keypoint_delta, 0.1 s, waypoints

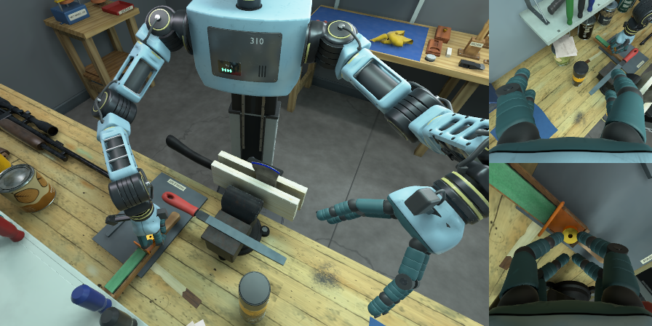R -251 692 308, 0 100 0, -18 0 98, 17, tips 18 -17 130, 19 17 130, -19 10 128, -19 -10 128. L 152 365 131, -71 67 -23, -31 0 95, 112, tips 19 66 131, 19 -66 131, -19 -66 131, -19 66 131. Base. Camera 753, 0 77 64, 100 0 0

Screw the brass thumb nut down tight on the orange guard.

R499502487482499519516499484t500502499i500496499m500500500r500500500 L500501500499499499499499499m500500500r500500500 B500500500
